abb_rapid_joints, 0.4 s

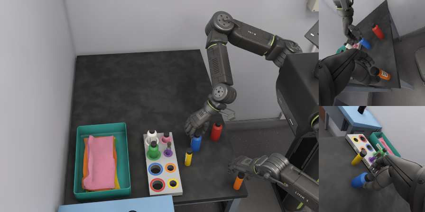R joints 111 21 -114 117 -120 61 -89, 471 15 100, 0 0 -100, 96 30 0, 38, tips 13 14 105, 18 64 105, 3 65 105, -11 65 102, -23 67 92. L joints 114 87 -119 142 90 -49 -5, 346 206 95, 0 0 -100, -52 86 0, 37, tips 12 -15 104, 18 -64 105, 3 -64 105, -11 -64 102, -23 -66 92. Torso joints 610. Base. Camera 739 782 1107, -10 -68 -73, -99 12 3
T_ROB_R: MoveAbsJ [111.2,21.4,-114.2,117.5,-119.8,61.4,-89.1], vmax, fine, tool0;
T_ROB_R: g_MoveTo 38.2;
T_ROB_R: Set_thumb [12.6,13.6,104.9];
T_ROB_R: Set_index [18.0,64.2,105.5];
T_ROB_R: Set_middle [2.9,64.7,105.3];
T_ROB_R: Set_ring [-11.0,64.6,101.8];
T_ROB_R: Set_little [-23.1,66.6,91.6];
T_ROB_L: MoveAbsJ [114.4,86.9,-119.3,142.0,90.2,-49.0,-5.4], vmax, fine, tool0;
T_ROB_L: g_MoveTo 36.6;
T_ROB_L: Set_thumb [12.3,-15.0,104.4];
T_ROB_L: Set_index [18.0,-64.4,105.3];
T_ROB_L: Set_middle [3.4,-64.0,105.2];
T_ROB_L: Set_ring [-10.9,-64.2,102.1];
T_ROB_L: Set_little [-23.0,-66.5,92.2];
Set_torso [610.1];
Set_base [0.0,0.0,0.0];

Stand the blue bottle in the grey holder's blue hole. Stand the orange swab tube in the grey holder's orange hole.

T_ROB_R: MoveAbsJ [110.7,21.3,-114.5,117.5,-120.6,61.3,-88.7], vmax, fine, tool0;
T_ROB_R: g_MoveTo 35.3;
T_ROB_R: Set_thumb [12.7,17.0,104.9];
T_ROB_R: Set_index [18.0,61.7,105.5];
T_ROB_R: Set_middle [2.9,62.2,105.3];
T_ROB_R: Set_ring [-10.9,62.1,101.8];
T_ROB_R: Set_little [-23.1,64.1,91.6];
T_ROB_L: MoveAbsJ [113.9,86.8,-119.7,142.0,89.3,-48.4,-5.2], vmax, fine, tool0;
T_ROB_L: g_MoveTo 34.2;
T_ROB_L: Set_thumb [12.4,-17.4,104.4];
T_ROB_L: Set_index [18.0,-62.0,105.2];
T_ROB_L: Set_middle [3.4,-61.5,105.2];
T_ROB_L: Set_ring [-10.9,-61.8,102.1];
T_ROB_L: Set_little [-23.0,-65.1,92.1];
Set_base [-0.1,0.1,0.0];
